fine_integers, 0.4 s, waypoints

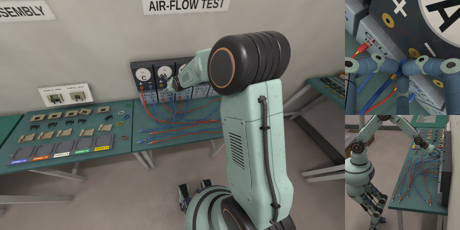R 659 104 165, 71 12 -69, 33 -93 17, 9, tips 0 -14 133, 7 4 131, -12 8 133. Base. Head -10 54. Camera 46 197 693, 58 -10 -81, -17 -98 0
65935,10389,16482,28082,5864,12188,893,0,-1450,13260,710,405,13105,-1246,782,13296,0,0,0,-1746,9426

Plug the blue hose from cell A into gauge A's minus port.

66414,10302,16748,26278,5270,15273,0,0,-1042,12943,506,298,12848,-655,286,12784,44,2,2,-1769,9402
